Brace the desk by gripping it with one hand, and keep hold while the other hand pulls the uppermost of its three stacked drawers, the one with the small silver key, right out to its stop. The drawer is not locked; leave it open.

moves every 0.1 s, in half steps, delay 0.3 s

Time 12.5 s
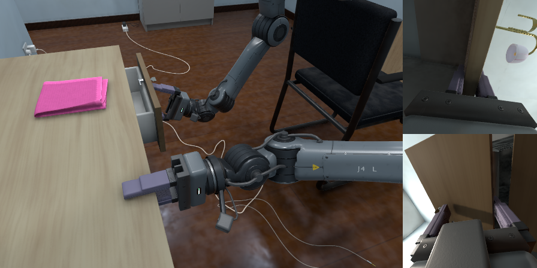C543 R462625429413459472461591487094e561581467 L471594312405500469500400500026e604572310

R613492538
R613492538
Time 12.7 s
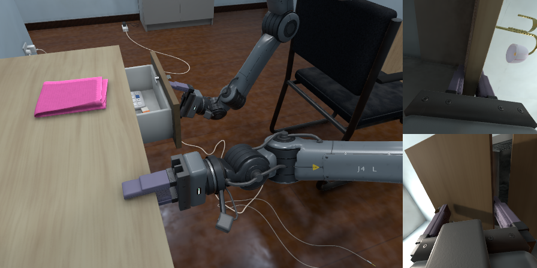C543 R473625432413459472461591487094e570579470 L471594312405500469500400500026e604572310

R608492536e552472511
R601492534
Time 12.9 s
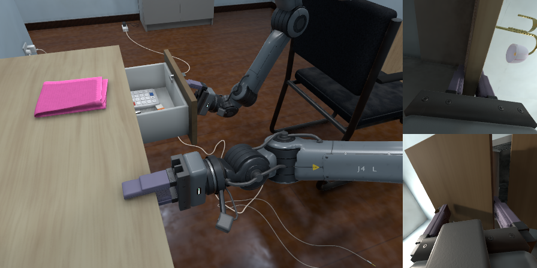C543 R485625436413459472461591487094e577576473 L471594312405500469500400500026e604572310

R588492529
R573492526
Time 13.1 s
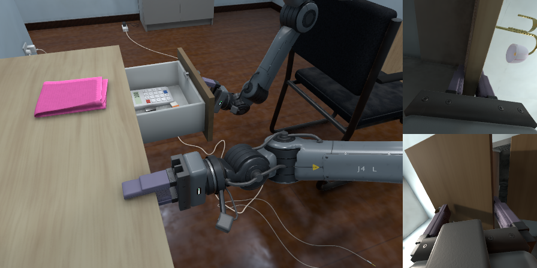C543 R496625440413459472461591487094e584573474 L471594312405500469500400500026e604572310

R559492521
R548492517
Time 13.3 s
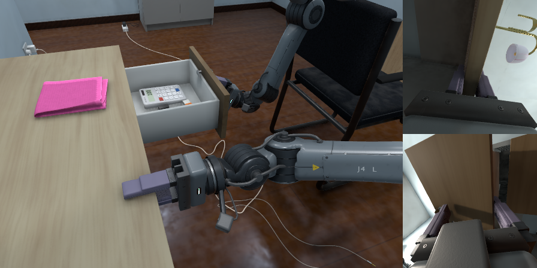C543 R506625443413459472461591487094e589570475 L471594312405500469500400500026e604572310

R536492513
R529492512
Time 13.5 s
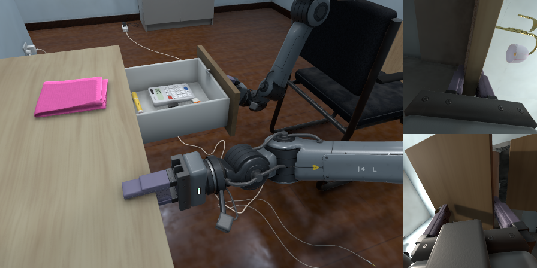C543 R512625445413459472461591487094e593568475 L471594312405500469500400500026e604572310

R523492510
hold
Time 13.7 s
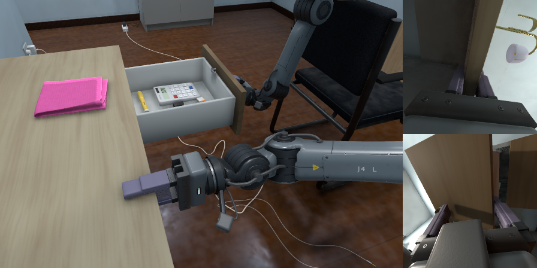C543 R516625446413459472461591487094e595567475 L471594312405500469500400500026e604572310

hold
R516498507 L504502500500500500540
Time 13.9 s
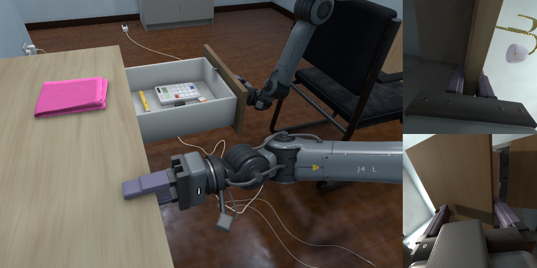C543 R516625447414458472460591487094e595566474 L471594312405500469500400500026e605572310

R508504503 L503502501500500500540
R506516504 L503502501500500500540
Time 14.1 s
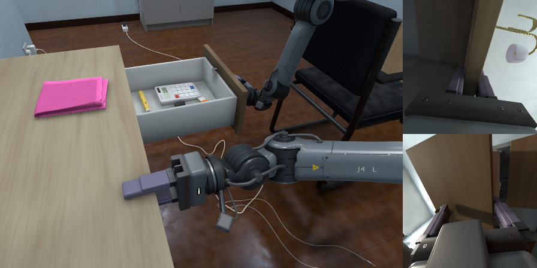C543 R517625447414458472460591487094e595566474 L471594312405500469500400500026e605572310

R508528503 L505502502500500500540
R517532504501500497500 L518500506500500500540
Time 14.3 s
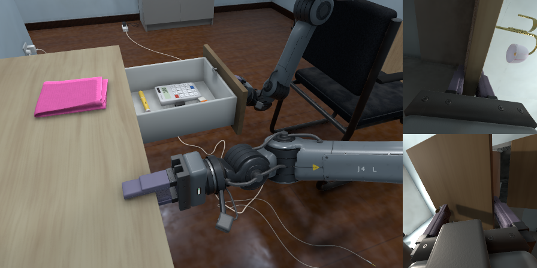C543 R517625447414457472459590487094e595566474 L471594312405500469500400500026e605572310

R532532509501500493500 L538498513500500500534
R550530516503500492500 L570500523
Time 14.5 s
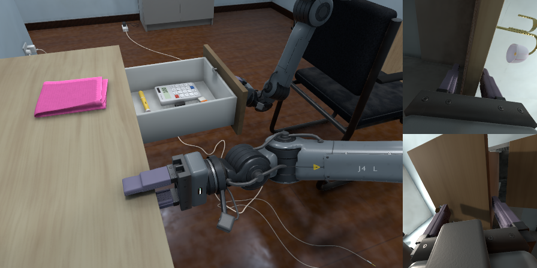C543 R518628447414458472460591487094e594567473 L472595312405500469500400500053e604572310

R558526519503500492500 L593502531
R545520516503500492500 L590502530
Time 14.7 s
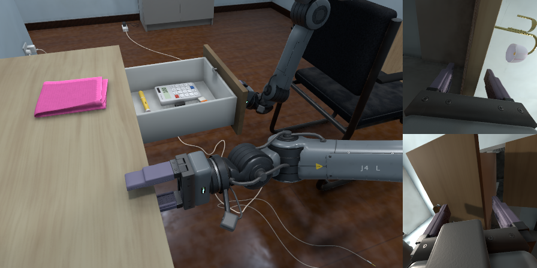C543 R520631448413459472461591487094e592569471 L474595313405500469500400500070e606572310

R527512508501500493500 L570500523
R508504503 L535498512
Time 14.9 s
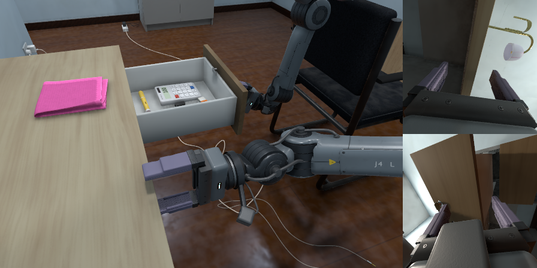C543 R525635450412462471464592488094e592569471 L482595316405500469500400500094e611570310

R500502500
hold
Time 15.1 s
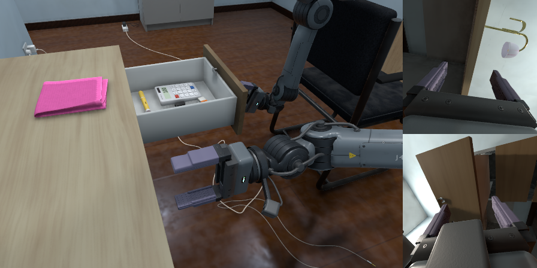C543 R531637451411465471466594489094e593568471 L493595319405500469500400500094e619567310

hold
hold
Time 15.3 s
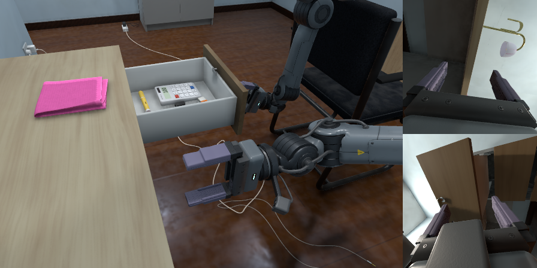C543 R531637452411465471467594489094e593568471 L495595320405500469500400500094e622565310

hold
hold
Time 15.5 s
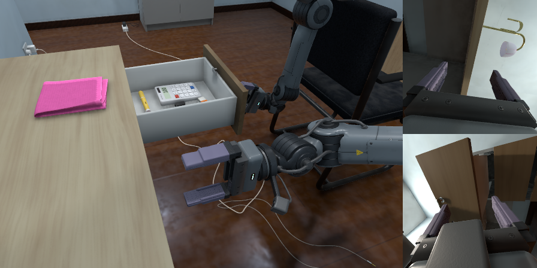C543 R531637451411465471467594489094e593568471 L495595320405500469500400500094e622565310

hold
hold
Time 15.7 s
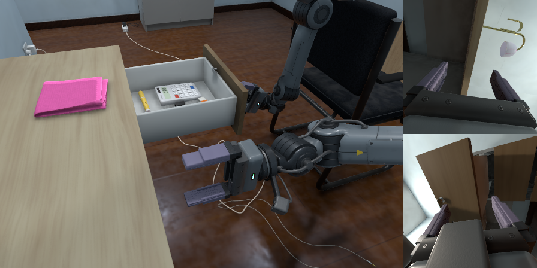C543 R531637452411465471467594489094e593568471 L495595320405500469500400500094e622565311

hold
hold
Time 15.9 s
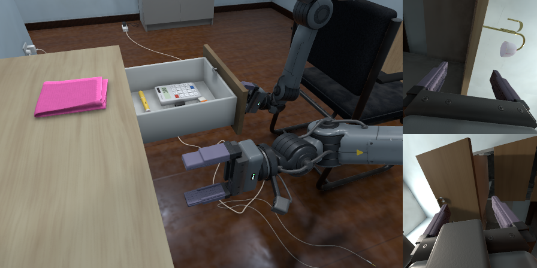C543 R531637452411465471467594489094e593568471 L495595320405500469500400500094e622565311

hold
hold
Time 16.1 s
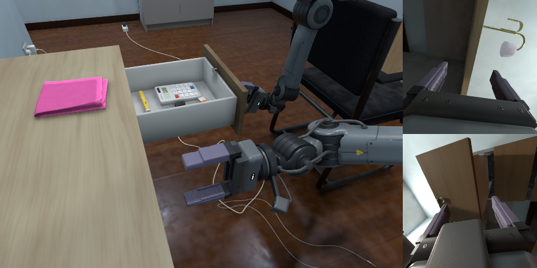C543 R531637452411465471467594489094e593568471 L495595320405500469500400500094e622565311

hold
hold
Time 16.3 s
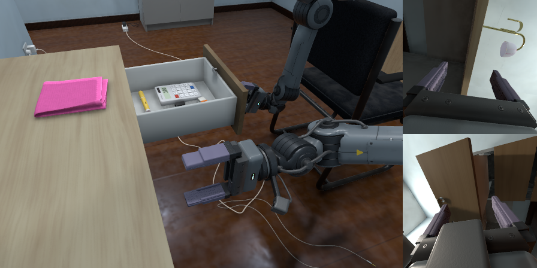C543 R531637452411465471467594489094e593568471 L495595320405500469500400500094e622565311

hold
hold
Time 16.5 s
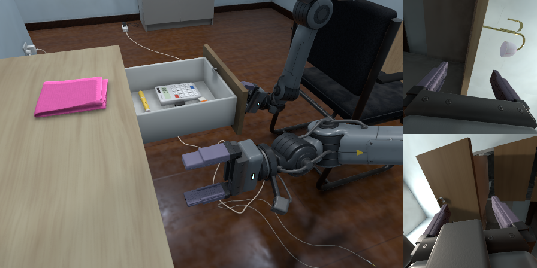C543 R531637452411465471467594489094e593568471 L495595320405500469500400500094e622565311

hold
hold
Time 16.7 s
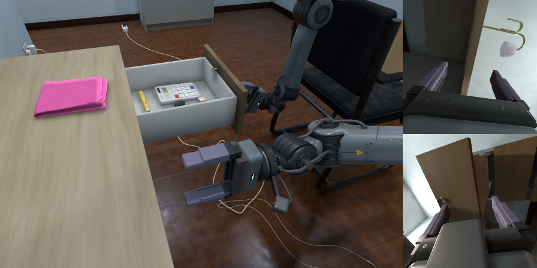C543 R531637452411465471467594489094e593568471 L495595320405500469500400500094e622565311

done
